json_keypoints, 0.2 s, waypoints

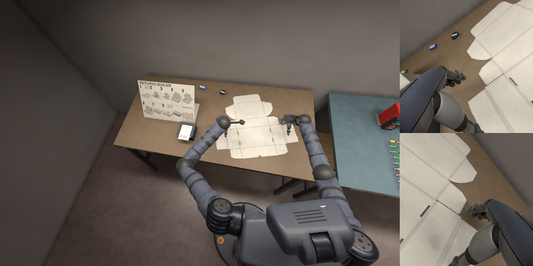R 732 -108 894, -13 -4 -99, 95 29 -14, 96, tips 15 -12 123, 21 106 124, 4 106 125, -13 107 122, -28 104 102. L 605 290 979, -11 -3 -99, -97 -23 11, 96, tips 15 12 123, 21 -106 124, 4 -106 125, -13 -107 122, -28 -104 102. Base. Camera 44 220 2022, 42 19 -89, 23 -97 -10
{"right": {"points": [747.7, -103.5, 1012.6, 676.8, -125.3, 901.8, 786.7, -91.7, 885.6], "thumb": [15.1, -12.1, 123.0], "index": [21.1, 105.7, 124.2], "middle": [4.0, 106.4, 125.3], "ring": [-12.5, 106.7, 121.6], "little": [-28.2, 104.4, 102.2]}, "left": {"points": [618.0, 294.2, 1098.1, 548.9, 276.9, 985.5, 661.0, 303.9, 972.3], "thumb": [15.0, 12.1, 123.1], "index": [21.1, -105.7, 124.2], "middle": [4.0, -106.2, 125.3], "ring": [-12.5, -106.9, 121.5], "little": [-28.1, -104.4, 102.2]}, "base": [0.0, 0.0, 0.000]}

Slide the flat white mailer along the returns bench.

{"right": {"points": [747.6, -104.0, 1013.3, 676.7, -125.7, 902.5, 786.6, -92.2, 886.4], "thumb": [14.9, -12.0, 123.1], "index": [21.1, 105.6, 124.3], "ring": [-12.6, 106.7, 121.6], "little": [-28.2, 104.3, 102.2]}, "left": {"points": [624.1, 290.9, 1061.8, 554.7, 271.2, 949.8, 665.6, 302.0, 935.6], "thumb": [15.0, 12.0, 123.1]}, "base": [-0.2, 0.0, 0.000]}
